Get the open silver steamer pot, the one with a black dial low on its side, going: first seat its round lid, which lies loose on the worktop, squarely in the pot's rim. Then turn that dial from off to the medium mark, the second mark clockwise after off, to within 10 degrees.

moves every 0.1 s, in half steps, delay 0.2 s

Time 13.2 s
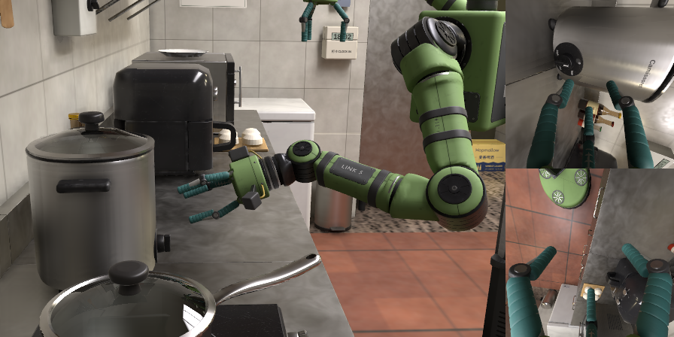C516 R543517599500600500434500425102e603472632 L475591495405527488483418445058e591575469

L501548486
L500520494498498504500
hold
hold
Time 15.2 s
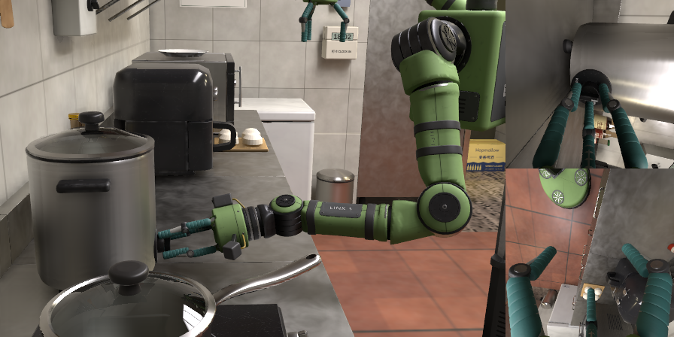C516 R543517599500600500434500425102e603472632 L465603490403519485491415449032e587583481

L500500500385524480500
L498500500377526480500
L498500500373528480500
L498500500373528480500
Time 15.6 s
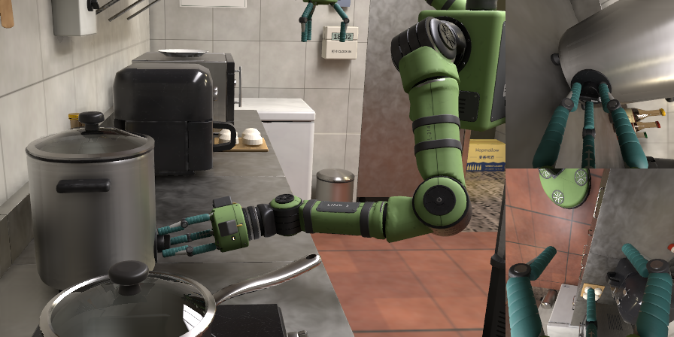C516 R543517599500600500434500425102e603472632 L465603490403519484480402508033e582576470

L498500500373528480500e436432438
L500500500373526480500
L500500498373528480500
L498500500373528478500
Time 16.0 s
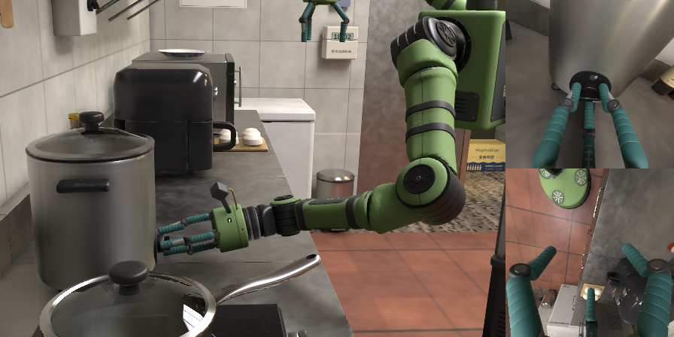C516 R543517599500600500434500425102e603472632 L465603490403518484476442578033e571565460

L498500500373528478500
L498500500381524480500
L496500500419518487500
L496500500460510493500
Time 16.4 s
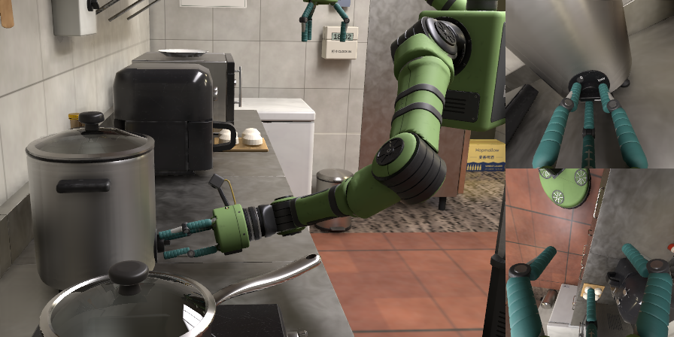C516 R543517599500600500434500425102e603472632 L465603490403518485488517598032e560555455

L496500500490504497500
hold
hold
L496500500502500500526
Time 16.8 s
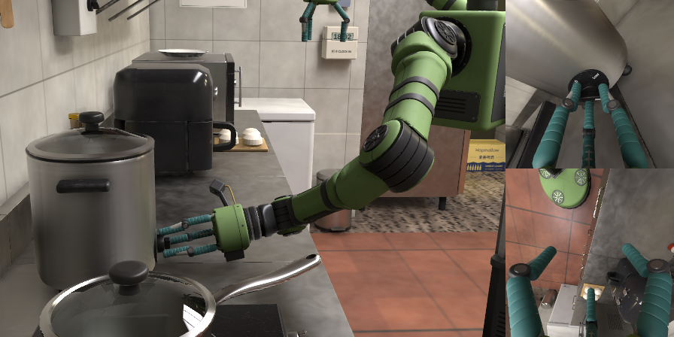C516 R543517599500600500434500425102e603472632 L465603490403519485492535593032e557552455

hold
hold
hold
L506500500
L532494504
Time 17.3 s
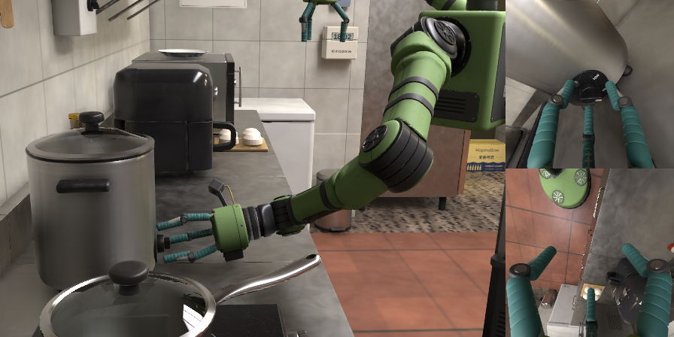C516 R543517599500600500434500425102e603472632 L465603490403519485492535594058e557552455

L564486508
L591470514
L603456515
L593448514e538462470
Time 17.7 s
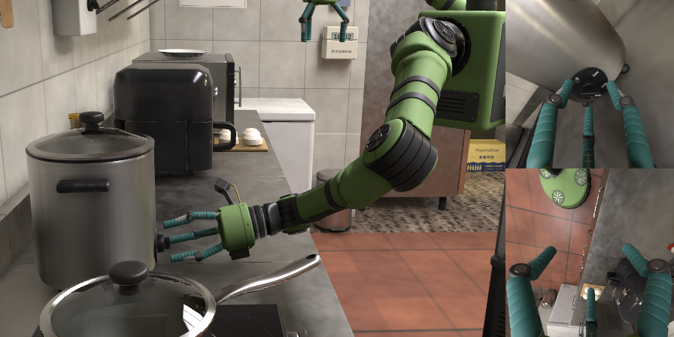C516 R543517599500600500434500425102e603472632 L472602491403519485493534594058e561550452

L575452511
L544468507
L518486503
hold
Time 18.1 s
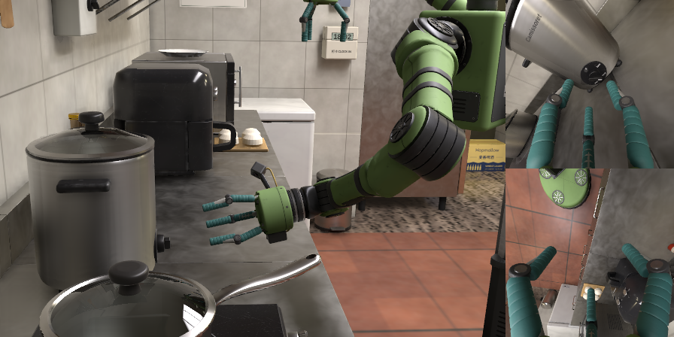C516 R543517599500600500434500425102e603472632 L488593493403519486493534594058e567544447

L500502500500500500500
L500500500
hold
hold
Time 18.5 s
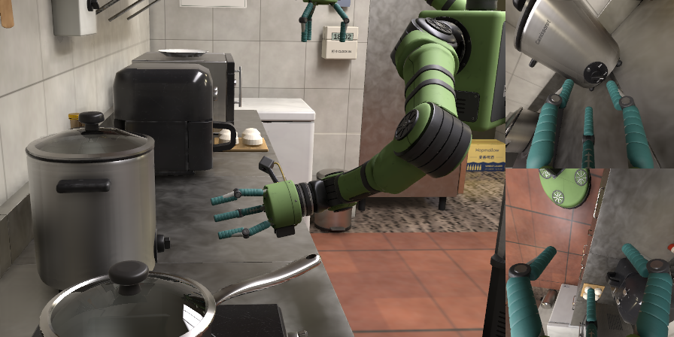C516 R543517599500600500434500425102e603472632 L489592493403519485492534594058e568544447

hold
hold
hold
hold
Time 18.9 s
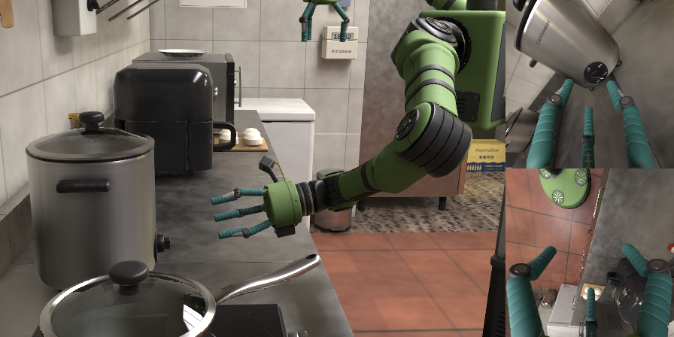C516 R543517599500600500434500425102e603472632 L489592493403519485492534594058e568544447

hold
hold
hold
hold
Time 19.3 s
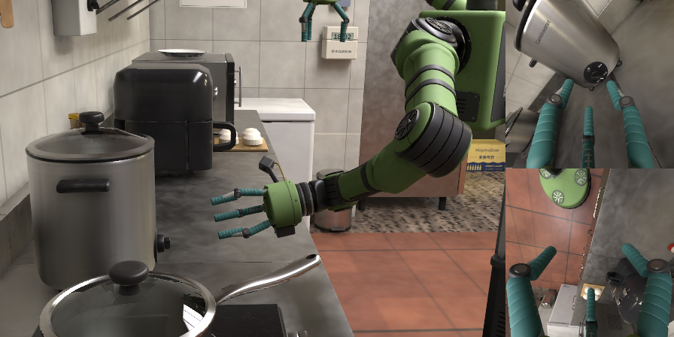C516 R543517599500600500434500425102e603472632 L489592493403519485492534594058e568544447

done
